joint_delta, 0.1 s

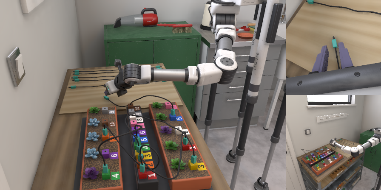R joints -62 73 84 82 66 66 62, 839 42 62, 23 -72 -65, -95 -30 0, 24. Torso joints 677. Base. Camera 1076 1047 609, -32 -81 -48, -93 37 -1

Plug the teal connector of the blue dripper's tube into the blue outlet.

R500500501500501499501500 B500500500
